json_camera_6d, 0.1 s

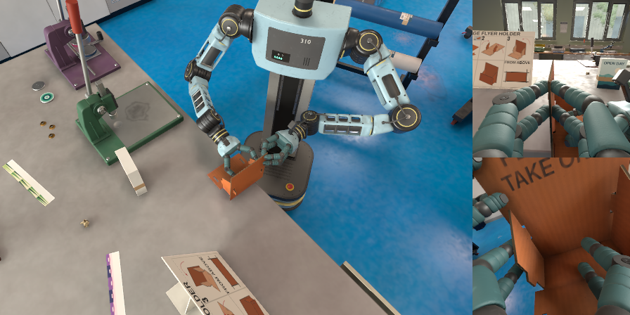R 38 43 1186, 62 78 -10, -78 62 -3, 73, tips 19 -44 131, 19 45 131, -19 44 131, -19 -45 131. L 94 1 1102, -74 55 -39, -67 -63 39, 0, tips 19 4 131, 19 -8 131, -19 -7 130, -19 6 130. Base. Camera 1060, 1 -55 -84
{"right": {"position": [0.038, 0.043, 1.186], "rotation": [-0.038, -0.093, -0.995, -0.784, 0.620, -0.028], "gripper": 0.073, "thumb": [0.019, -0.044, 0.131], "index": [0.019, 0.045, 0.131], "middle": [-0.019, 0.044, 0.131], "ring": [-0.019, -0.045, 0.131]}, "left": {"position": [0.094, 0.001, 1.102], "rotation": [0.025, -0.549, -0.835, -0.674, -0.626, 0.392], "gripper": 0.000, "thumb": [0.019, 0.004, 0.131], "index": [0.019, -0.008, 0.131], "middle": [-0.019, -0.007, 0.130], "ring": [-0.019, 0.006, 0.130]}, "base": [0.000, 0.000, 0.000]}

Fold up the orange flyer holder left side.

{"right": {"position": [0.038, 0.044, 1.187], "rotation": [-0.042, -0.087, -0.995, -0.783, 0.622, -0.021], "gripper": 0.072, "thumb": [0.019, -0.044, 0.132], "index": [0.019, 0.045, 0.131], "middle": [-0.019, 0.048, 0.131], "ring": [-0.019, -0.045, 0.131]}, "left": {"position": [0.085, -0.006, 1.111], "rotation": [-0.046, -0.605, -0.795, -0.672, -0.570, 0.473], "gripper": 0.000, "thumb": [0.018, -0.017, 0.118], "index": [0.019, 0.028, 0.103], "middle": [-0.019, 0.026, 0.106], "ring": [-0.019, -0.026, 0.108]}, "base": [0.000, 0.000, 0.000]}
